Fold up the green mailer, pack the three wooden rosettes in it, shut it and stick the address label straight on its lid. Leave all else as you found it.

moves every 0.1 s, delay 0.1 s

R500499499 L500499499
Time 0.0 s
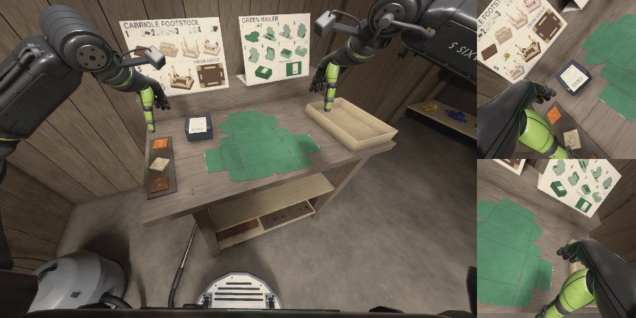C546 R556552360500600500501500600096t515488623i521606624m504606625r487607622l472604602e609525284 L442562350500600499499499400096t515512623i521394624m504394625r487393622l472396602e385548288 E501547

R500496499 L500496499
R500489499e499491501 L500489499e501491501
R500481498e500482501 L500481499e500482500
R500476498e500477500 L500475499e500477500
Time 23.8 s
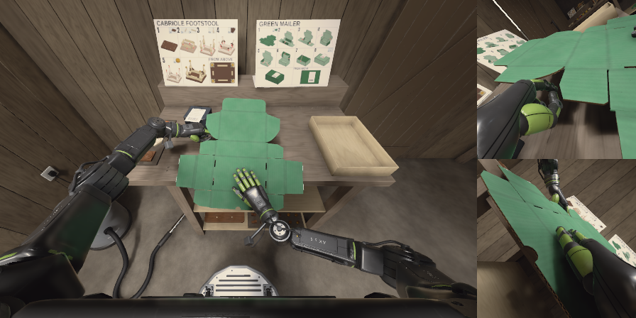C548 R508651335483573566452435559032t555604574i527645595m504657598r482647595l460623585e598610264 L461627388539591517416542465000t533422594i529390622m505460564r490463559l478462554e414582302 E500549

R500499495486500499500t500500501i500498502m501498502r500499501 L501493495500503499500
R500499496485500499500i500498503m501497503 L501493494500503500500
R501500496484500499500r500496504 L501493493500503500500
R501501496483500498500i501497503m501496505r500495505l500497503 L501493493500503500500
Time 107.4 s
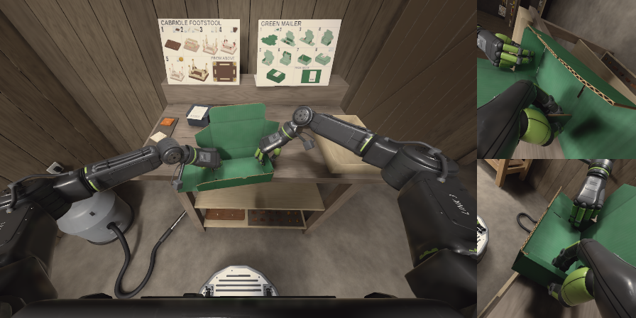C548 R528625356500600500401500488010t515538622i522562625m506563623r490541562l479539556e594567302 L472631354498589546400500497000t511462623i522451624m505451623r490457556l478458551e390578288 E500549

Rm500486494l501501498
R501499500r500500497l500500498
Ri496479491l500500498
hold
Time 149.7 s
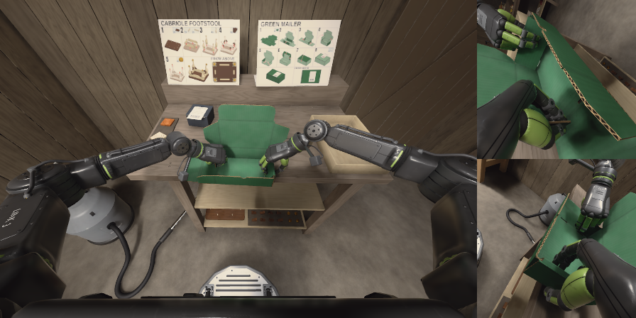C548 R532625345500600500400500507031t515526624i523571625m506572626r490540564l479538558e607565293 L477632359501590543400500503000t514467624i522457623m506453622r490456556l478458551e396574295 E500549

Ri500497500m500498500r499500504
Ri500497500r499501504l500501501
R499501500500501500500t500495500i500502500m500503500r500501504
R499502498500507500500i500503500m500504499 L498510500
R499503496499513499500t500493500i500506500m500507500e508493494 L498511500
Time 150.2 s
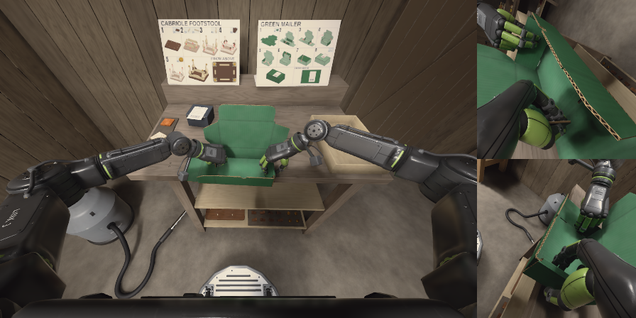C548 R532625345499600501400499509034t515524624i524572625m506573626r490540566l478539559e608565292 L477632360501590543400500503000t514467624i522457623m506453622r490456555l478458551e396574295 E500549

R499504495499517499500t500496500i500505500
R500506495499518500500t500495500i500507499m500506500
R500507494499518500500i500503500m500504500r500500501
R500508493498519500500t500495500i500502500m500506499
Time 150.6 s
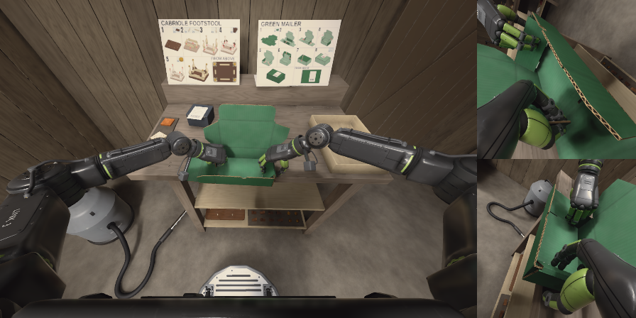C548 R532624344500600501406499534048t515518624i524579625m506581625r490541568l478539559e611562290 L478632360501590543400500503000t514467624i522457623m506453622r490456555l478458551e397574296 E500549

R499508492497519499500
R498509492496519497500t500495500i500502500m500505500
R498509492495519496500r500499500
R498509492495519496500t500495500i500504500m500505500
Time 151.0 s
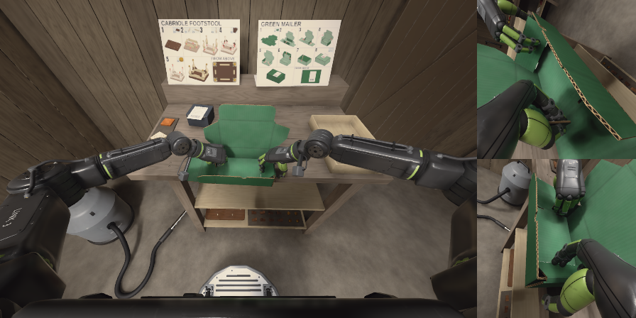C548 R531624342503600500419502558057t515513624i524581625m507588625r490541567l478539559e612561290 L478632360501590543400500503000t514467624i522457623m506453622r490456555l478458551e397574296 E500549

R498508492494519497500
R498508492494519497500t500495500i500505500m499505500r501498500
R499507493494518497500e493501507
R499507494494517497500m499501501r501498499
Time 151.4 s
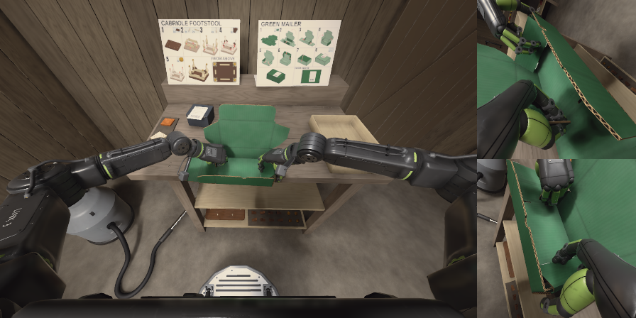C548 R529624340506600494438509578067t515508624i524586625m506594625r490541567l478539559e609561292 L478632360501590543400500503000t514467624i522457623m506453622r490456556l478458551e397574296 E500549

R498507495493517498500
R498506496493517498500t500502500i500498500m500496500r500499498
R499506498493514498500
R500506499494510498500t500501500i500499500m500499500r500500499
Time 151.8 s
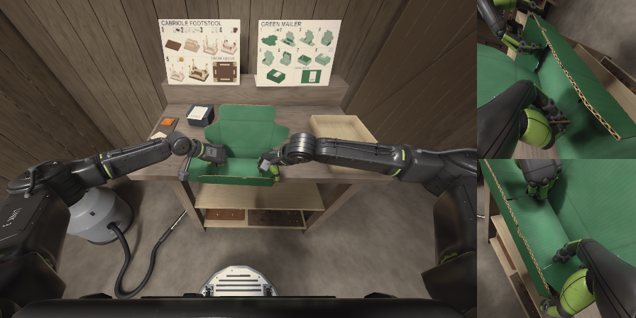C548 R527624339508599486457516589068t515507624i524586625m506594625r490540567l479539559e604561297 L478632360501590543400500504000t514467624i522457623m506453622r490456556l478458551e397574295 E500549

R501506498496506499500t501510500i500495500m500496500r500500498l500500499
R502506498497503500500t501521498i499490500m500490500r500500497l501500497
Rt502528496i499486499m499485499r500500497
R504505499t501519497i499492499m499491499r500500497l501501497
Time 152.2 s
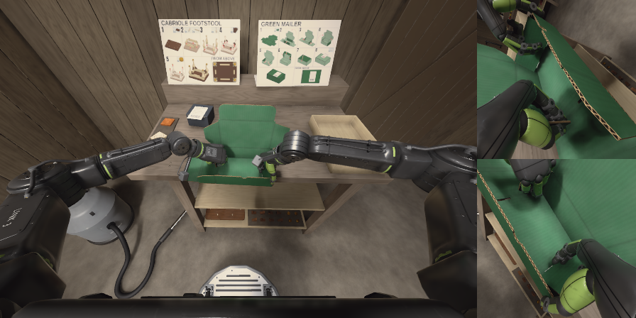C548 R526624338509598482462520591054t515515624i523578625m507588625r490541565l479539558e603561298 L478632360501590543400500503000t514467624i522457623m506453622r490456556l478458551e397574296 E500549

Rt501515498i500495499m499494499r500500497
Rt500506499i500496500m500495500r500500497l500500498 L497512499497500500500
Rt500505499i501498500m500496500r500500498l500500498
R503503502t499501500i501502501m500498501r500500499l501500500
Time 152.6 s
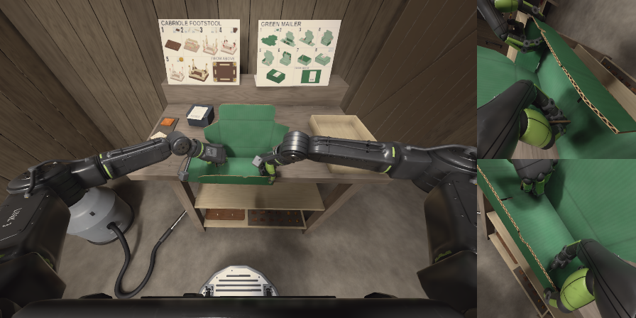C548 R526624338509598482462520590037t516524624i523570624m506581625r490541563l479540555e603562298 L478632360501590543400500504000t514467624i522456623m506453622r490456555l478458551e397574295 E500549

R503503503t499495501i501508501r500500502l500500502
R503503503499501501500t499491501i500510501m500501501l500500503
R502503503499500501500i500506500m500499500l500500503
R502503502499499500500t499496500i500502500r500500503
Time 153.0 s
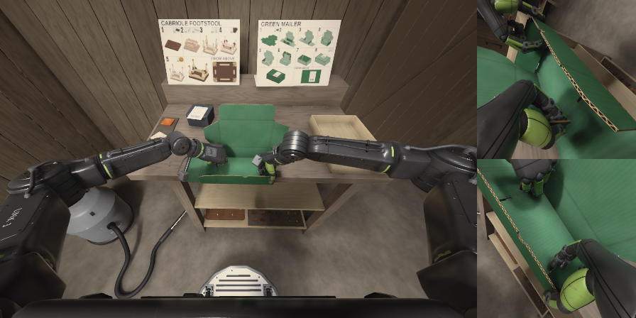C548 R526625339508598482462520590047t515517625i524578626m507580625r490541563l478540557e603562298 L478632360502590543400500504000t514467624i522456623m506453622r490456555l478458551e397574296 E500549

R502503502499499500500l500500502
Rr500499503
Rr501499503
R502502501499500500500t500503500i500496500m500496500l501499501
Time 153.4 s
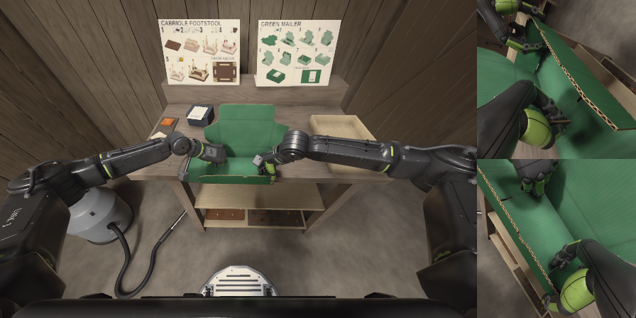C548 R526625339509598482461520590049t515515625i524579625m507579625r490540566l478540559e602562298 L478632360502590543400500504000t514467624i522456623m506453622r490456555l478458551e397574295 E500549

Rt500505500i500498500m500498500r500501500l501499500
R503503501t501508499i500497499m499497499r500500497l500500498
Rt501508499i500497499m499496499l501500497
Ri500497500r500500497
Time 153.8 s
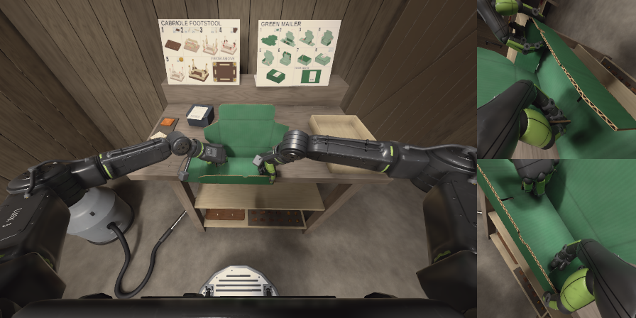C548 R526625339509598482460521589041t515520624i524575625m506577625r490540564l479539558e602562298 L478632360502590543400500504000t514467624i522456623m506453622r490456555l478458551e397574295 E500549

Rr500500497l501500498
Rl500500498
Rt500504500r500500497l500500498
Rt500502500i500501500m500499500l500501498
Rt500501500r500501498
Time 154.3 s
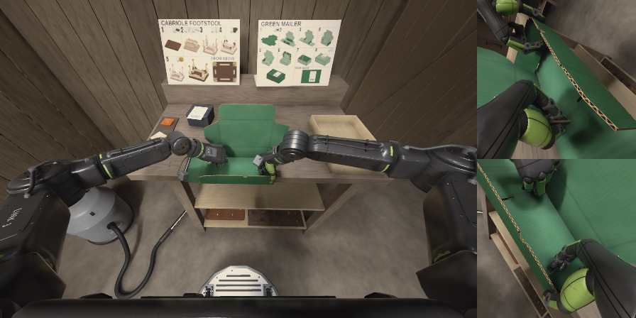C548 R526625339509598481460521589040t516520624i524574625m506575625r490541560l479540554e602562298 L478632360502590543400500504000t514467624i522456623m506453622r490456555l478458551e397574295 E500549

Ri500502500m500500501r500501500l500501500
Rt499500500r500500501l500500502
Rr500499502l500499502
Ri500501500m500501500r500499502l500499502
R501501501r500500502
R499500501r500500502l501500502
R498499502i500499500m500499500r500500502
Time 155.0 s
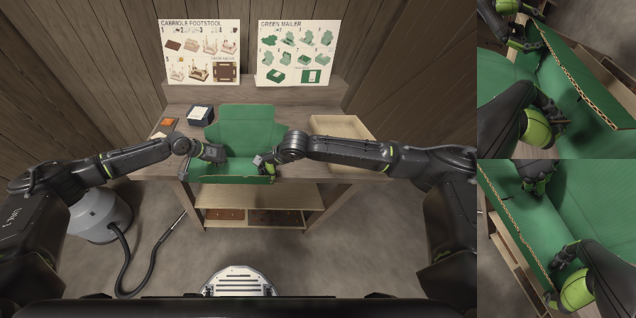C548 R526625339509598481460521589042t515519624i524576625m506576625r490541563l478539557e602562298 L478632360501590543400500504000t514467624i522457623m506453622r490456555l478458551e397574295 E500549

R497499502
R497499501
hold
Rr500500501
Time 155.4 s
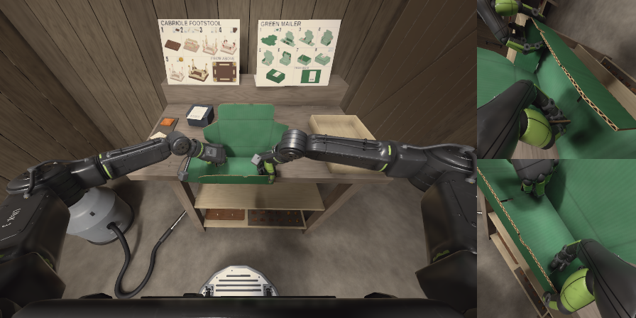C548 R525625339509598481461521590042t515519624i524575625m507575625r490541564l479540558e601562298 L477632360502590543400500503000t514467624i522457623m505453622r490456555l478458551e396574295 E500549

Rt500503500i500499500m500499500
Rt500508499i500497500m500497500r500500499
Rt501512498i499495499m500495499r500500497l500500498
Rt501512497i499495499m499494498
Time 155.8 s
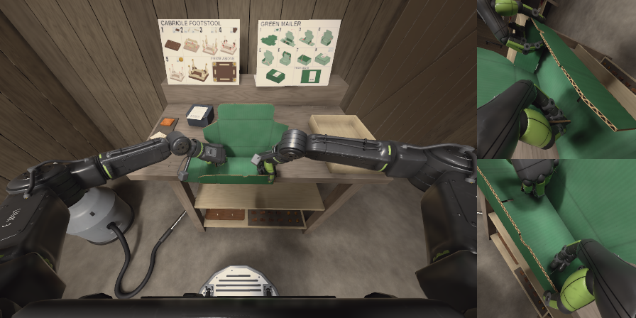C548 R525625339509598481461521590035t515523624i524572625m507574625r490541563l479540558e601562298 L477632360502590543400500503000t514467624i522457623m506453622r490456555l478458551e396574295 E500549

Rt501507499m499495499r500500497l500500498
Rt500505499i500498500r500500497l501501498
Rt500504500l501501498
Rt500503500r500500497l500501498
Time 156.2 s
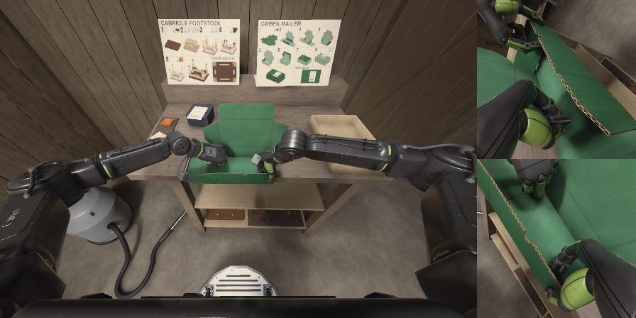C548 R525625339509598481461521589027t516527623i523568624m506570624r490541560l479540555e601562298 L477632360502590543400500503000t514467624i522457623m506453622r490456555l478458551e396574295 E500549

Rt500502500m500499500r500501498l500500498
Rm500498500l500500499
Ri500499500
Rt500503500
hold
Rm500498500r499501501
Rt500504499i500499500
Rm500498500
hold
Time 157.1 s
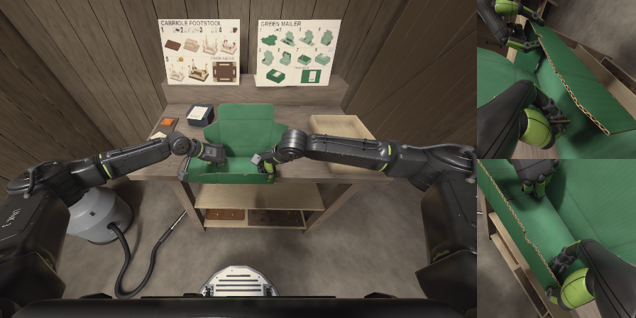C548 R525625339509598481461521589025t516528624i523566624m506568625r490542559l479541553e601562299 L477632360502590543400500503000t514467624i522457623m505454622r490456555l478458551e396574295 E500549

hold
R501501501500502500500t500503500l500500501
R503501501500503500500t500502500r500500501
R503502500500503500500r500499501
R504502500500504500500t499503499
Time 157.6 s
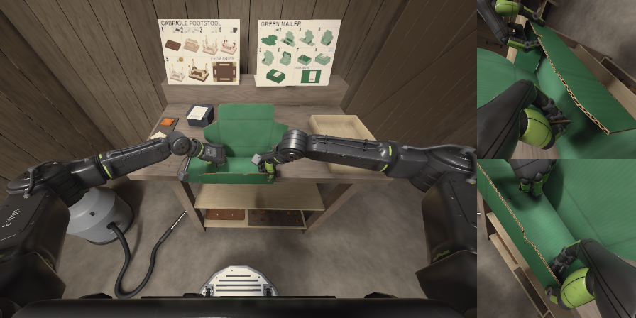C548 R526625339508598481463521591024t516529624i523566624m506568625r490542560l478541554e602562298 L478632360502590543400500503000t514467624i522456623m505454622r490456555l478458551e396574295 E500549

R505502500500504500500i500499500m500498499
R506503500500504500500
R507504500499505500500t500503499m500497499
R509505500499506500500t500505499i500499500r500500499l501500499
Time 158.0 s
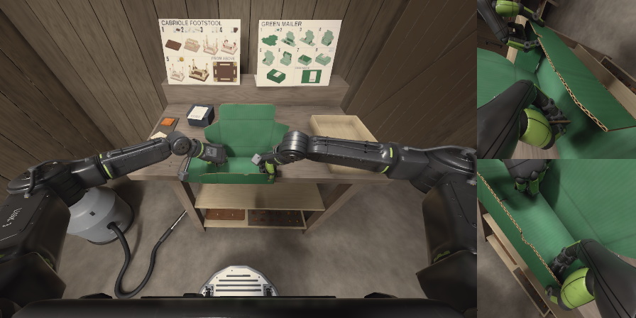C548 R526625339507598481467520592023t516529624i523565624m507568625r489542560l478541554e603562298 L478632360502590543400500504000t514467624i522457623m506453622r490456556l478458551e397574295 E500549

R511505500499506500500r501501498
R511506499499505500500
R510506499499505500500
R508506498t500502500
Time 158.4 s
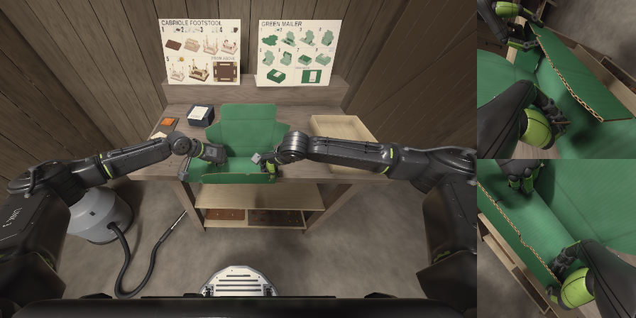C548 R528625340507598481471520594021t515530624i523565624m507566624r489543560l479541553e603563298 L478632360502590543400500504000t513467624i522457623m506452622r490456555l478458551e397574295 E500549

R508507498t500501500i501501501m500500501r500499500l500500501
R508508498
Rt501500500r501498501l501499502
Rt500499500i500501500m500501500r501499502l501499502
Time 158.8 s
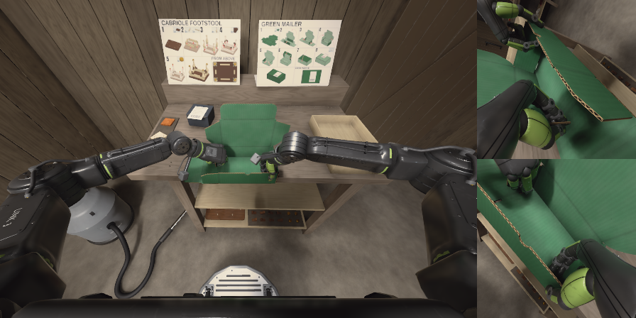C548 R528625340507598482472519594022t516529624i524566625m507566625r489541561l478540555e603563298 L478632360502590543400500504000t513467624i522457623m506452622r490456555l478458551e397574296 E500549

Rr501499502l501499502
R509508498t500501500i500499500m499500500r501499502l500500502
Rt500499500i500501500
Rt500498500m500501500r501499504l500500503
Rl500500502
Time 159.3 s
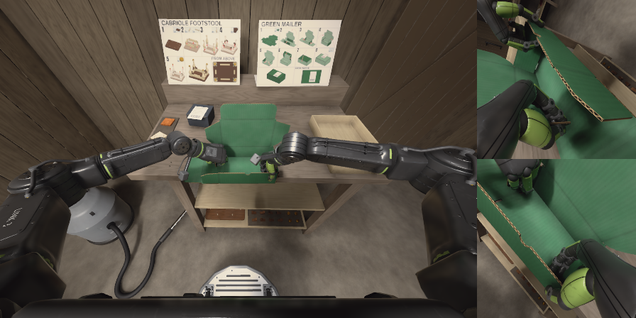C548 R528626340507598482472519594023t515528624i524566625m506567625r490540563l478539557e603563298 L478632360502590543400500504000t513467624i522457623m506452622r490456555l478458551e398574296 E500549

Rm500501500
R506506499498502501500r500501503l501500501
R504504499499501501500
R501502500499501501500m500500501r500501503e501497500
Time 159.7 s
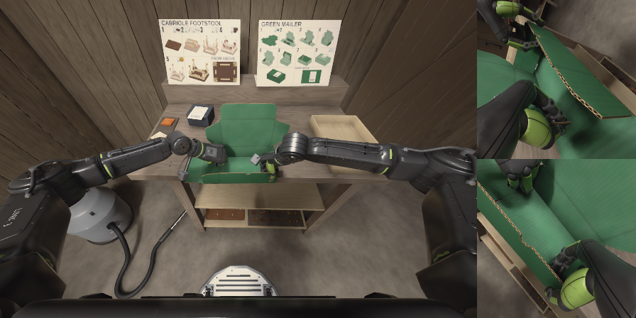C548 R528626340508598482472519594026t515527624i524567625m506568625r490539566l479539559e603563298 L478632360502590543400500504000t513467624i522457623m506452622r490456555l478458551e397574296 E500549

R500500501499501501500r500501502
R499500501
R499500500500500501500
hold
